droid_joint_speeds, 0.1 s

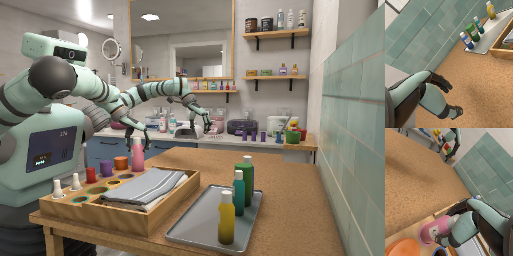R joints 132 30 -78 114 -131 98 -113, 392 111 118, 0 -2 -100, 94 34 -1, 37, tips 12 12 104, 18 62 105, 4 62 105. L joints 141 102 -114 110 115 -69 45, 534 349 154, 0 1 -100, -98 18 0, 42, tips 13 -12 105, 18 -66 106, 4 -67 105. Torso joints 146. Base. Camera 859 -653 307, -33 93 -14, 94 33 0

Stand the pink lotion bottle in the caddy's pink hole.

[-0.06, -0.03, -0.06, 0.02, -0.07, -0.04, 0.06, 0.72, 0.000, 0.000, 0.000, 0.000, 0.000, 0.000, 0.000, 0.000, 0.000, 0.00, 0.00, 0.00, 0.00, 0.00, 0.00, 0.00, 0.48, 0.000, 0.000, 0.000, 0.000, 0.000, 0.000, 0.000, 0.000, 0.000, 0.000, 0.000, 0.000, 0.00]
